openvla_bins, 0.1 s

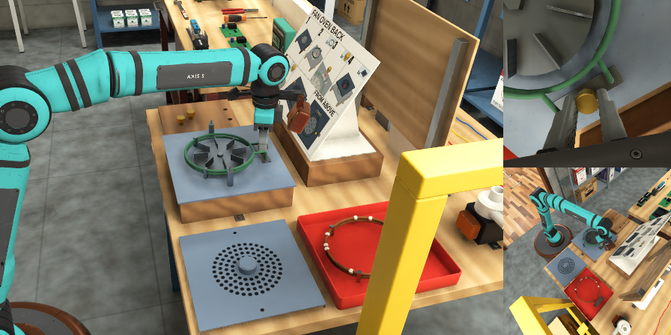R 30 -61 1276, -3 81 59, 9 -58 81, 23. Camera 1649, 3 -81 -59

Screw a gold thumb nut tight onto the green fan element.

128 128 128 127 163 154 1
